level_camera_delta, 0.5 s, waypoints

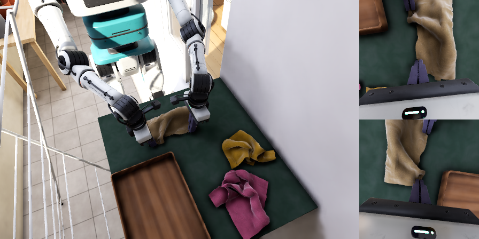R -133 767 427, 17 98 7, 38 0 -92, 2. L 26 768 493, -10 99 -2, -38 -2 92, 2. Base. Camera 784, -3 82 57, 100 3 0

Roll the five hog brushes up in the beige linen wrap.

R496470507485500499501 L503467507488500491501 B500500500
